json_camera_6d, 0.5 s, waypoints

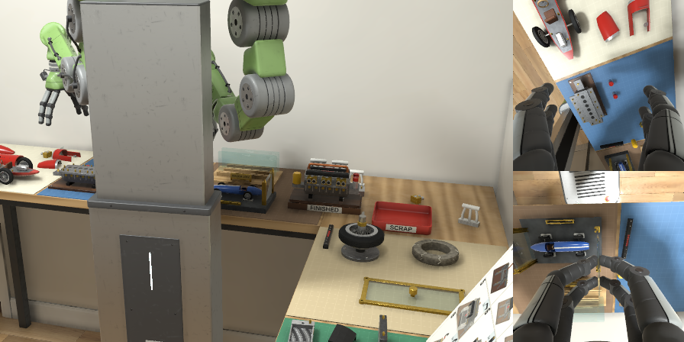R -166 -81 1912, 0 94 34, -97 -8 23, 0, tips 18 -6 145, 18 7 146, -18 6 146, -18 -6 146. L -622 -178 2058, 0 94 34, 59 -27 76, 126, tips 18 74 147, 18 -74 147, -18 -74 147, -18 74 147. Base. Camera 733, 0 -94 -34
{"right": {"position": [-0.166, -0.081, 1.912], "rotation": [-0.245, 0.328, -0.913, -0.970, -0.084, 0.230], "gripper": 0.000, "thumb": [0.018, -0.006, 0.145], "index": [0.018, 0.007, 0.146], "middle": [-0.018, 0.006, 0.146], "ring": [-0.018, -0.006, 0.146]}, "left": {"position": [-0.622, -0.178, 2.058], "rotation": [-0.809, -0.196, 0.554, 0.588, -0.271, 0.762], "gripper": 0.126, "thumb": [0.018, 0.074, 0.147], "index": [0.018, -0.074, 0.147], "middle": [-0.018, -0.074, 0.147], "ring": [-0.018, 0.074, 0.147]}, "base": [0.000, 0.000, 0.000]}

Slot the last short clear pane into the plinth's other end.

{"right": {"position": [-0.167, -0.072, 1.908], "rotation": [-0.236, 0.325, -0.916, -0.972, -0.085, 0.220], "gripper": 0.000, "thumb": [0.018, 0.017, 0.131], "index": [0.018, -0.028, 0.121], "middle": [-0.018, -0.031, 0.119], "ring": [-0.018, 0.030, 0.121]}, "left": {"position": [-0.622, -0.178, 2.058], "rotation": [-0.808, -0.195, 0.557, 0.590, -0.265, 0.763], "gripper": 0.126, "thumb": [0.018, 0.074, 0.147], "index": [0.018, -0.074, 0.147], "middle": [-0.018, -0.074, 0.147], "ring": [-0.018, 0.074, 0.147]}, "base": [0.000, 0.000, 0.000]}
